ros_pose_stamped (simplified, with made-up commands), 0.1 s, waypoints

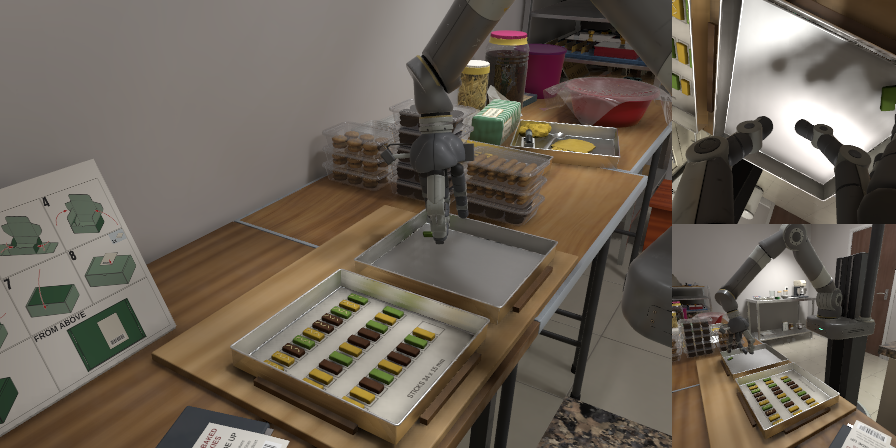R 537 -3 93, -26 17 -95, 44 -85 -28, 26, tips 0 -26 176, 30 125 157, 0 24 178, -30 125 157. Camera -60 897 608, 63 -65 -43, -72 -69 -1
pose: {position: {x: 0.5375, y: -0.0032, z: 0.0929}, orientation: {x: -0.957, y: -0.245, z: 0.104, w: 0.117}}
gripper: {position: 0.0262}
thumb: {thumb_x: 0.0000, thumb_y: -0.0258, thumb_z: 0.1760}
index: {index_x: 0.0303, index_y: 0.1250, index_z: 0.1565}
middle: {middle_x: 0.0000, middle_y: 0.0237, middle_z: 0.1779}
ring: {ring_x: -0.0303, ring_y: 0.1247, ring_z: 0.1569}

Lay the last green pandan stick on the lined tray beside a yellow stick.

pose: {position: {x: 0.5371, y: -0.0025, z: 0.0930}, orientation: {x: -0.956, y: -0.247, z: 0.103, w: 0.116}}
thumb: {thumb_x: 0.0000, thumb_y: -0.0256, thumb_z: 0.1761}
middle: {middle_x: 0.0000, middle_y: 0.0233, middle_z: 0.1782}
ring: {ring_x: -0.0303, ring_y: 0.1250, ring_z: 0.1566}
